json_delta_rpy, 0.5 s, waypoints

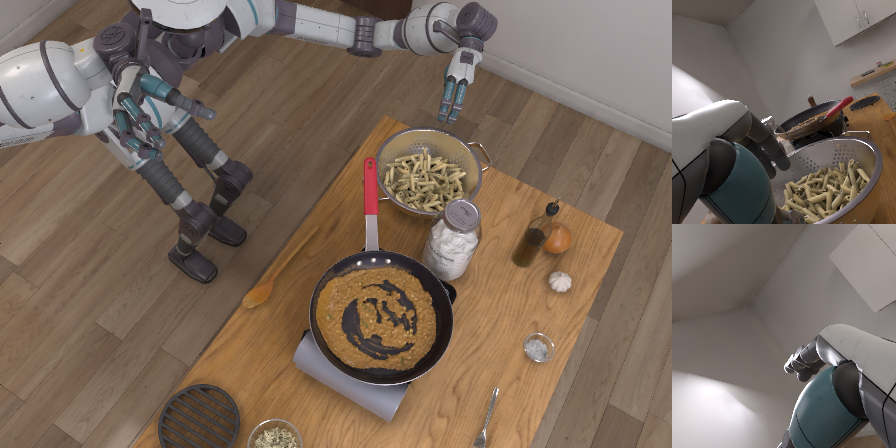R 507 -399 626, 99 -1 -14, 5 -92 39, 119, tips 21 -14 152, 30 130 154, 6 130 155. L 762 257 195, 8 -54 -83, -35 77 -54, 49, tips 22 -23 153, 30 -93 155, 6 -93 154. Camera 1063 -869 1479, -24 45 -86, 85 52 4

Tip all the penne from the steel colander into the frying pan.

{"right": {"position": {"x": 0.4, "y": -0.1, "z": -0.3}}, "left": {"position": {"x": 2.5, "y": 16.4, "z": -25.6}, "rotation": {"roll": -2.9, "pitch": -9.1, "yaw": -5.7}, "thumb": {"thumb_x": 0.1, "thumb_y": 0.2, "thumb_z": 0.2}, "index": {"index_x": 0.0, "index_y": 0.2, "index_z": 0.2}, "middle": {"middle_x": 0.0, "middle_y": 0.1, "middle_z": 0.0}}}
